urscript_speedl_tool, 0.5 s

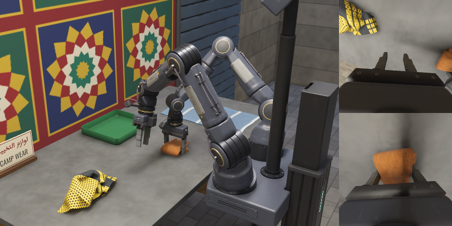R 31 899 1709, 1 100 -1, -84 2 55, 78. L -106 780 1533, -13 97 -22, 47 25 84, 44. Base. Camera 1714, 0 39 92, 100 -1 0

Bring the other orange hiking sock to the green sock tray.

speedl(in_tool([-0.001, 0.000, 0.000, 0.00, 0.01, -0.04]), a=5) # right
rq_move(133) # right
speedl(in_tool([0.000, 0.000, 0.000, 0.00, 0.00, 0.00]), a=5) # left
rq_move(152) # left
set_base([0.000, 0.000, 0.000])
